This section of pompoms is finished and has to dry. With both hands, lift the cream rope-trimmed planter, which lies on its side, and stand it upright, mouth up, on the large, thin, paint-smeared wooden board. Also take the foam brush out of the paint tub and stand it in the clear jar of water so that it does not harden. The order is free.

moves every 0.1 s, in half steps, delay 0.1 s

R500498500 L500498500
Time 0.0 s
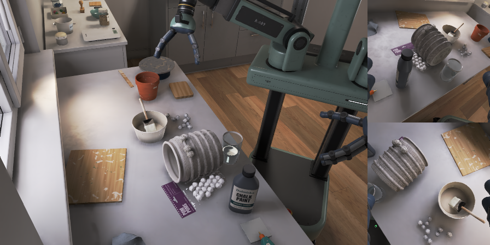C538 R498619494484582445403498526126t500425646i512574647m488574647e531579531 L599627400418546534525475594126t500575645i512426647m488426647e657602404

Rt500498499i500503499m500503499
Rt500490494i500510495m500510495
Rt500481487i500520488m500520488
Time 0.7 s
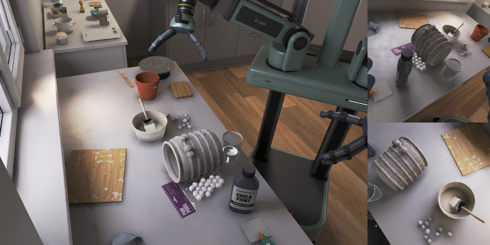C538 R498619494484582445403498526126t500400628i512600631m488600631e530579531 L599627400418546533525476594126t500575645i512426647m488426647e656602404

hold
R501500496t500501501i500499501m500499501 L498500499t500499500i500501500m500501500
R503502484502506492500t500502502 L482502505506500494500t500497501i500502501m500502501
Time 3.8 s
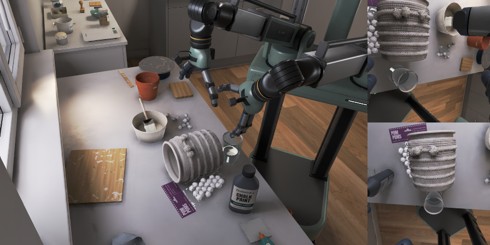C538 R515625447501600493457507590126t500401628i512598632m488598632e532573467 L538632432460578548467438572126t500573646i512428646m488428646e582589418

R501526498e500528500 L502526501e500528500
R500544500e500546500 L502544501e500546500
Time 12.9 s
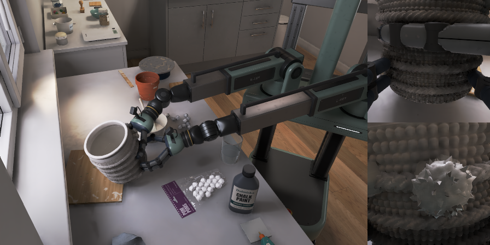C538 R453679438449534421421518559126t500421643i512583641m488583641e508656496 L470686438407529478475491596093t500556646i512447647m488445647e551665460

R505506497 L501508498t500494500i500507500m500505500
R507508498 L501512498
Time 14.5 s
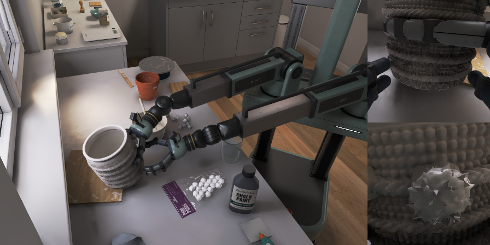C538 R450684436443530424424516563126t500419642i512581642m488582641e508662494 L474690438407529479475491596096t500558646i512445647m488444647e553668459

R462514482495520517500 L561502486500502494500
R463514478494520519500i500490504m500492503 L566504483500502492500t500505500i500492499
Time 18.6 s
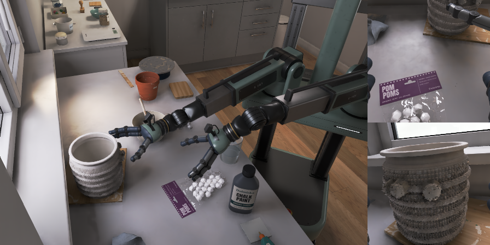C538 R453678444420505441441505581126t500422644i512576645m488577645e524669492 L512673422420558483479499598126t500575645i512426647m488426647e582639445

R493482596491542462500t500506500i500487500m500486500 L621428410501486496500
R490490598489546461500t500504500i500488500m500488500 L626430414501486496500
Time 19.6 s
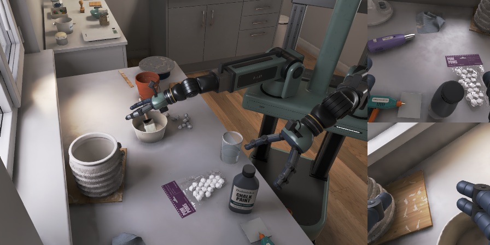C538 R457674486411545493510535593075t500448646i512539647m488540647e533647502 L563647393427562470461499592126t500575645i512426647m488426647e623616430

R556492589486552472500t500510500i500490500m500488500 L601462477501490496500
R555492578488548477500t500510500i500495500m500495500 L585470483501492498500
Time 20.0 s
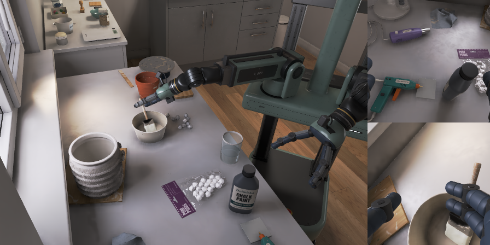C538 R465674501420559513541538583051t500459645i512527647m488528647e536640505 L580641389430563466456500590126t500575645i512426647m488426647e635611429

R545494550492532485500t500508500i500499500m500499500 L542486494
R532494533495522490500t500503499i500496499m500496499 L526492496501498498500
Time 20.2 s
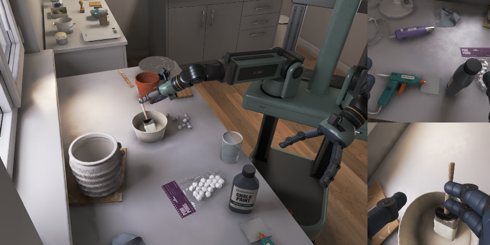C538 R471673508426564521554538575040t500468646i512526647m488526647e538637506 L585639388431563465454500589126t500575645i512426647m488426647e640609429

Rt500504500i500499500m500499500 L513494498
R506498506t500504499i500497499m500497499
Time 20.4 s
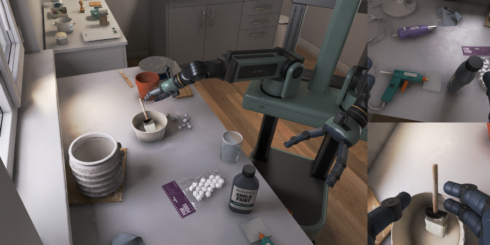C538 R473673511429566525560537571037t500470645i512524646m488524646e539636507 L588638388432564464454500589126t500575645i512426647m488426647e641609429

Rt500509498i500494498m500494498
Rt500501500i500499500m500499500
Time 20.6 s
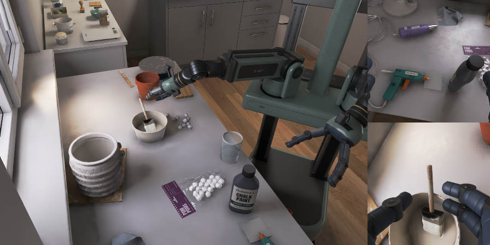C538 R474673511430567525561537570033t500473645i512523646m488523646e539636507 L588638388432564464453500588126t500575645i512426647m488426647e641608429

Ri500503501m500503501
R493504502t500499501i500502501m500502501
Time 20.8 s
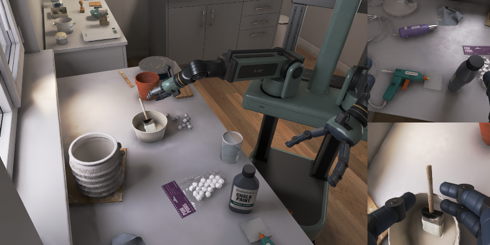C538 R474673511430567526561537570027t500476644i512521645m488521645e539636507 L588638388432564464453500588126t500575645i512426647m488426647e641608429

R481516507t500504500i500497500m500497500
R467530513t500501500i500499500m500499500
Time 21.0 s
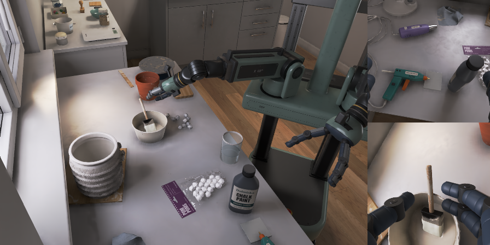C538 R473674511430567526561537570032t500475645i512523646m488523646e538637507 L588638388432564464453500588126t500575645i512426647m488426647e641608429

R459540516t500505499i500495499m500495499
R457542518502500501500t500499501i500502501m500502501
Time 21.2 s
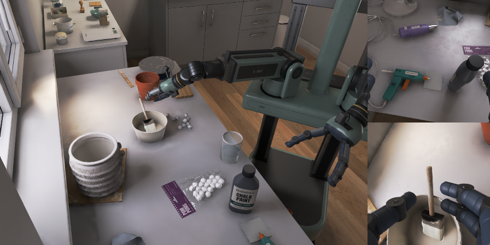C538 R471675512430567526561537570027t500477645i512521646m488521646e537637507 L588638388432564464453500588126t500575645i512426647m488426647e641608429

R459540516
R464534514t500498501
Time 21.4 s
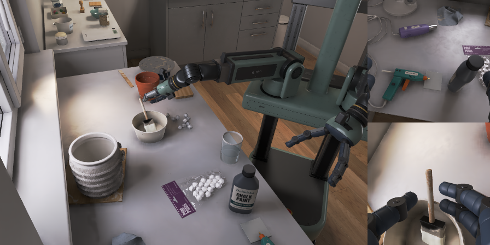C538 R467680514430566526561537571027t500477645i512521646m488521646e532642508 L588638388432564464453500588126t500575645i512426647m488426647e641608429

R469528511m500501500
R478520510
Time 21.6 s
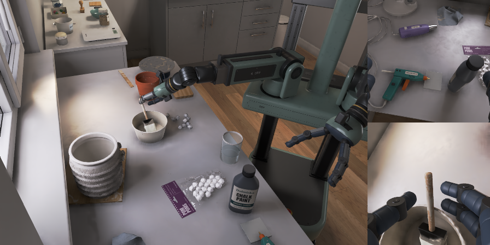C538 R465682515430566526561536571029t500476646i512522647m488523647e531643509 L588638388432564464453500588126t500575645i512426647m488426647e641608429

hold
R495504503
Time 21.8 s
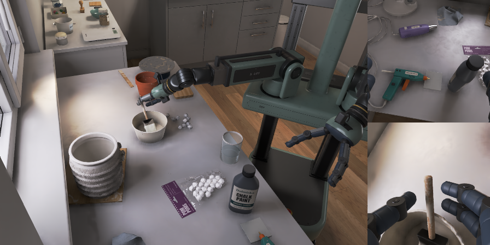C538 R462684516430566526561536571030t500476646i512523647m488523647e528645509 L588638388432564464453500588126t500575645i512426647m488426647e641608429

hold
hold
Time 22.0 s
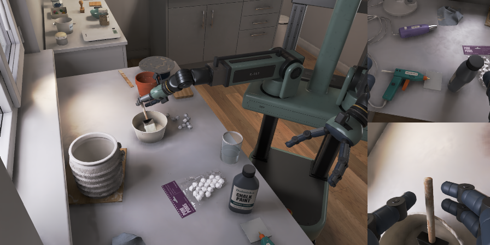C538 R462685516430566526561537571030t500476646i512523647m488523647e528645509 L588638388432564464453500588126t500575645i512426647m488426647e641608429

hold
Rt500505500i500494500m500495500
hold
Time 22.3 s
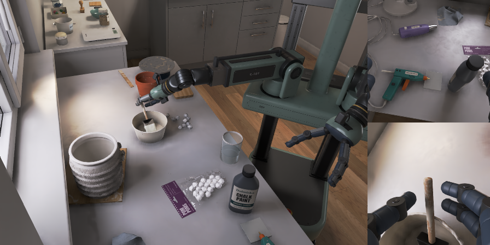C538 R462685516430566526561537571029t500476646i512523647m488523647e528645509 L588638388432564464453500588126t500575645i512426647m488426647e641608429

Rt500505500i500494500m500495500
Rt500505500i500494500m500495500
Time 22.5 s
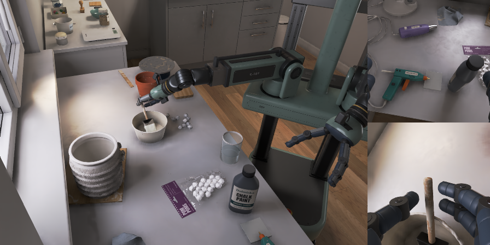C538 R462685516430566526561536571020t500481646i512518647m488518647e528645509 L588638388432564464453500588126t500575645i512426647m488426647e641608429

Rt500505500i500494500m500495500
Rt500505500i500494500m500495500
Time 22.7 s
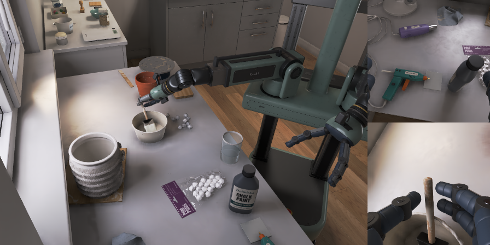C538 R462685516430566526561536571014t500484646i512514647m488516647e528645509 L588638388432564464453500588126t500575645i512426647m488426647e641608429

Rt500505500i500494500m500495500
Rt500505500i500494500m500495500
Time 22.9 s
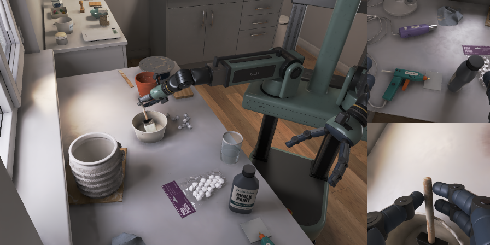C538 R462685516430566526561536571009t500486646i512511647m488513647e528645509 L588638388432564464453500588126t500575645i512426647m488426647e641608429

Rt500501500i500498499m500495500
Rt500502499i500497498m500499499
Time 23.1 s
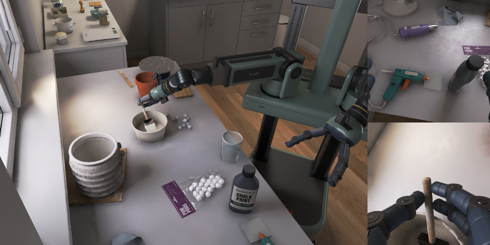C538 R462685516430566526561536571007t500487646i512510648m488511647e528645509 L588638388432564464453500588126t500575645i512426647m488426647e641608429

Rt500506497i500495497m500497498
Rt500509496i500493497m500495497
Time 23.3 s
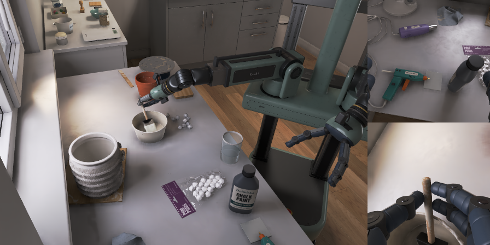C538 R462685516430566526561536571007t500487646i512510647m488511647e528645509 L588638388432564464453500588126t500575645i512426647m488426647e641608429

Rt500511496i500491497m500494498
Rt500510496
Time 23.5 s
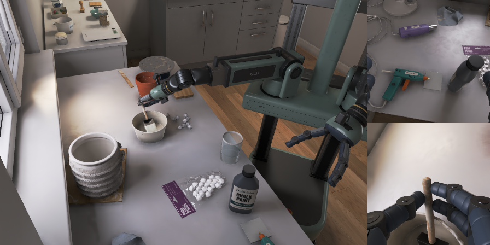C538 R462685516430566526561536571006t500488645i512510647m488511646e528645509 L588638388432564464453500588126t500575645i512426647m488426647e641608429

Rm500494498
hold
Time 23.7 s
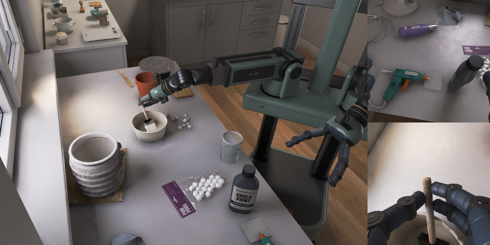C538 R462685516430566526561536571006t500488645i512510647m488511647e528645509 L588638388432564464453500588126t500575645i512426647m488426647e641608429

Rm500493497
hold
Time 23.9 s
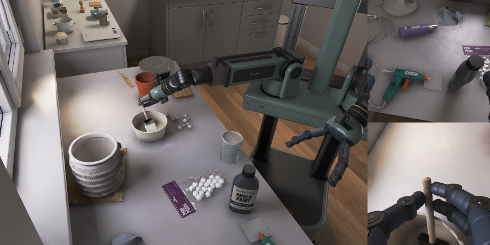C538 R462685516430566526561536571006t500488645i512510647m488511647e528645509 L588638388432564464453500588126t500575645i512426647m488426647e641608429

hold
R499476496504498501500
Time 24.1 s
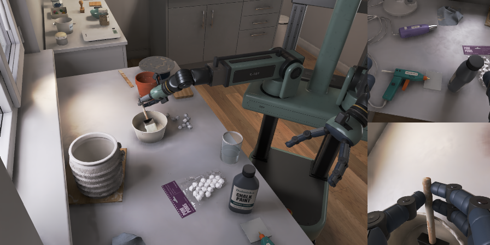C538 R462685516430566526561536571005t500488645i512510647m488511646e528645509 L588638388432564464453500588126t500575645i512426647m488426647e641608429

R496452492508496502500
R495422490511496506500
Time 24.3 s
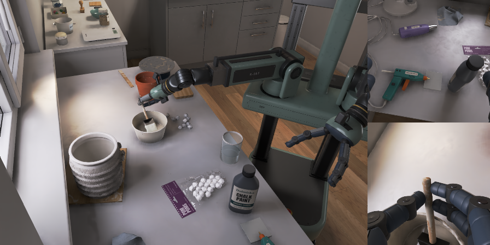C538 R461682516429566526560536572005t500488645i512510647m488511646e528643509 L588638388432564464453500588126t500575645i512426647m488426647e641608429

R493402487513496506500
R498384485516496509500
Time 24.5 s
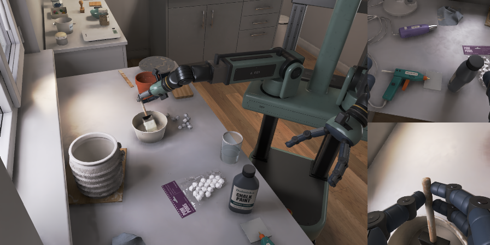C538 R461675515428563528558534574005t500488645i512510647m488511646e528639507 L588638388432564464453500588126t500575645i512426647m488426647e641608429

R505372478518496510500
R521370467522496509500
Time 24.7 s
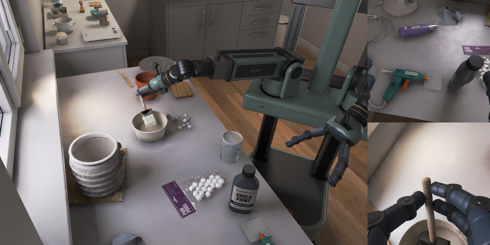C538 R461668514427561529557533575005t500488645i512510647m488511646e528636507 L588638388432564464453500588126t500575645i512426647m488426647e641608429

R537378449525494506500
R561408427529494503500
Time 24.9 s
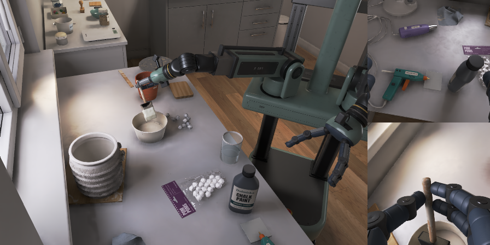C538 R463656510424557533555528579005t500488645i512510647m488511646e531626501 L588638388432564464453500588126t500575645i512426647m488426647e641608429

R579440408529494501500
R593468397528494498500
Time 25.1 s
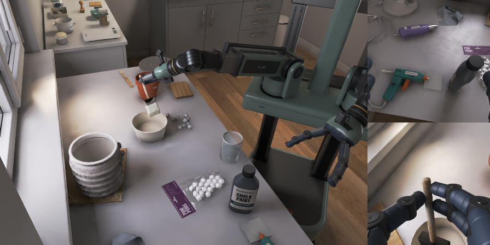C538 R468650504424554535553522582005t500488645i512510647m488511646e536623495 L588638388432564464453500588126t500575645i512426647m488426647e641608429

R600480395528494498500
R605482399528494498500
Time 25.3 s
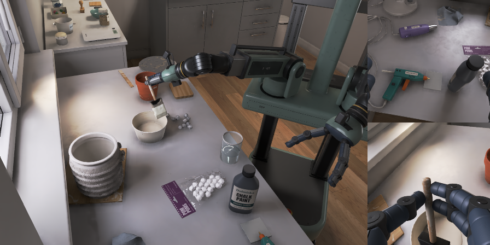C538 R476648495423551538552516584005t500488645i512510647m488511646e542623487 L588638388432564464453500588126t500575645i512426647m488426647e641608429

R610482405527494500500
R617480409526494504500
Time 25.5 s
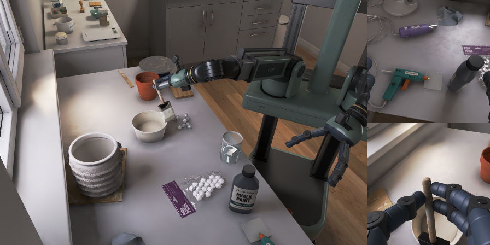C538 R483647490423549540551510585005t500488645i512510647m488511646e546623484 L588638388432564464453500588126t500575645i512426647m488426647e641608429

R621480415525494508500
R626482420524494510500
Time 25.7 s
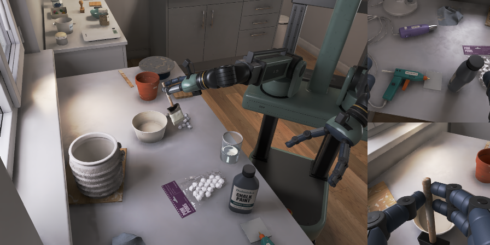C538 R494645481421544543549504587005t500488645i512510647m488511646e558624474 L588638388432564464453500588126t500575645i512426647m488426647e641608429

R628484427524494512500
R630488434522494515500
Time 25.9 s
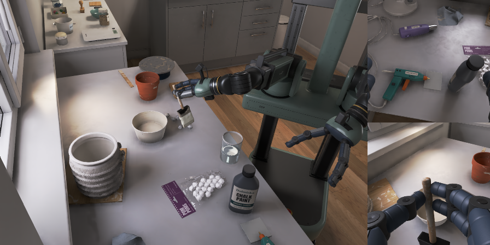C538 R502644476419540544548500588005t500488645i512510647m488511646e562625471 L588638388432564464453500588126t500575645i512426647m488426647e641608429

R632492441520494517500
R634494448519494521500
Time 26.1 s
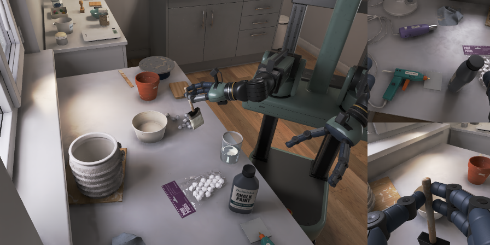C538 R515642470416532544546496589005t500488645i512510647m488511646e576628465 L588638388432564464453500588126t500575645i512426647m488426647e641608429

R631496455514494521500
R627498464512494521500
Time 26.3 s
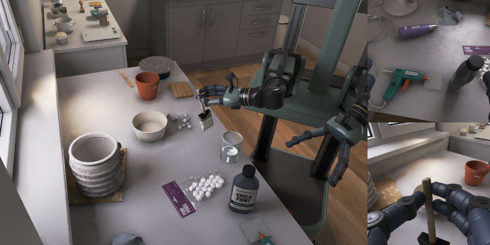C538 R523642467414527544545495589005t500488645i512510647m488511646e581630464 L588638388432564464453500588126t500575645i512426647m488426647e641608429

R618498472510494520500
R605498479509496519500
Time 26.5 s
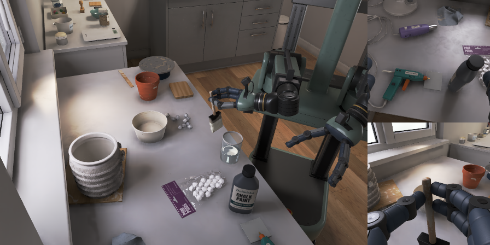C538 R535642464412519543543495590005t500488645i512510647m488511646e594634461 L588638388432564464453500588126t500575645i512426647m488426647e641608429

R595498484505496518500
R581496488503496516500
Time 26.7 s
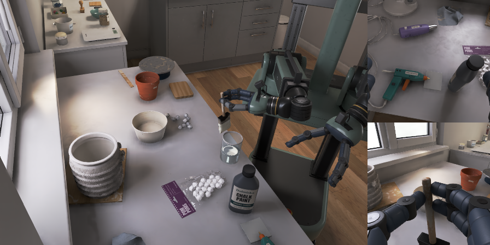C538 R542642462411514542542495591005t500488645i512510647m488511646e598635461 L588638388432564464453500588126t500575645i512426647m488426647e641608429

R570494491502496513500
R547494496
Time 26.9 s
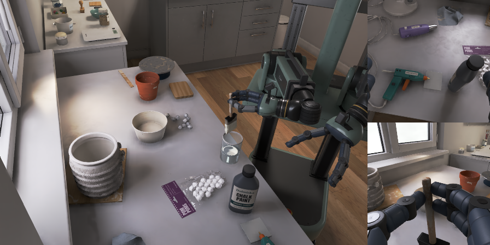C538 R548641462410510541541496591005t500488645i512510647m488511646e604638461 L588638388432564464453500588126t500575645i512426647m488426647e641608429

R526496498501500504500
hold
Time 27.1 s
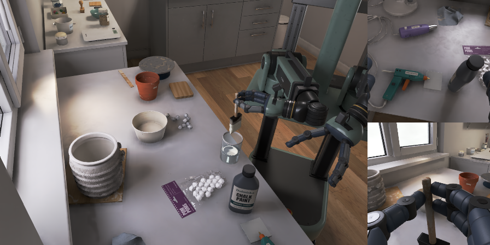C538 R552641461409508541541497591005t500488645i512510647m488511646e608639461 L588638388432564464453500588126t500575645i512426647m488426647e641608429

hold
hold
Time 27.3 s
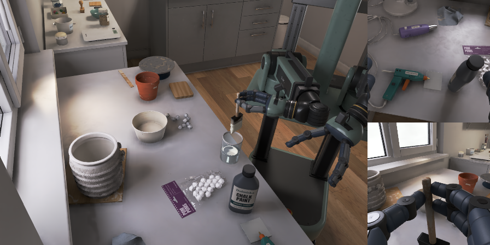C538 R553641461409507541541497591005t500488645i512510647m488511646e609639461 L588638388432564464453500588126t500575645i512426647m488426647e641608429

hold
hold
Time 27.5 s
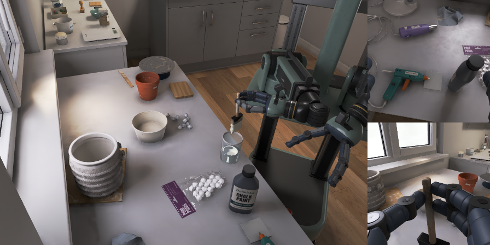C538 R553641461409507541541497591005t500488645i512510647m488511646e609639461 L588638388432564464453500588126t500575645i512426647m488426647e641608429

hold
R498500499
